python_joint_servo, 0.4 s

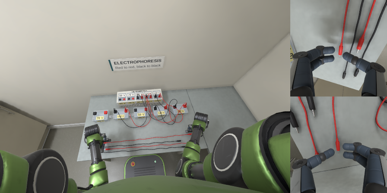R joints 35 -9 95 -19 -112 -38, 302 -405 857, 14 0 -99, 99 0 14, 18, tips 0 -18 130, 12 17 130, -12 17 131. L joints 18 -19 104 -9 -111 -19, 301 300 858, 22 0 -98, -98 -1 -22, 18, tips 0 18 129, 12 -17 131, -12 -17 131. Torso joints 783. Base. Camera 101 -7 1776, 55 -5 -84, -9 -100 0
right.servo_j([0.611, -0.153, 1.656, -0.340, -1.955, -0.670])
right.gripper.move(0.018)
right.move_thumb(0.000, -0.018, 0.130)
right.move_index(0.012, 0.017, 0.130)
right.move_middle(-0.012, 0.017, 0.131)
left.servo_j([0.321, -0.325, 1.811, -0.150, -1.943, -0.331])
left.gripper.move(0.018)
left.move_thumb(0.000, 0.018, 0.129)
left.move_index(0.012, -0.017, 0.131)
left.move_middle(-0.012, -0.017, 0.131)
torso.move(0.783)
base.move(0.000, 0.000, 0.000)

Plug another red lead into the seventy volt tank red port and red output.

right.servo_j([0.603, -0.143, 1.628, -0.342, -1.953, -0.659])
right.gripper.move(0.014)
right.move_thumb(0.000, -0.015, 0.129)
right.move_index(0.012, 0.015, 0.130)
right.move_middle(-0.012, 0.015, 0.130)
left.servo_j([0.312, -0.273, 1.709, -0.163, -1.959, -0.321])
left.gripper.move(0.014)
left.move_thumb(0.000, 0.016, 0.129)
left.move_index(0.012, -0.015, 0.130)
left.move_middle(-0.012, -0.016, 0.130)
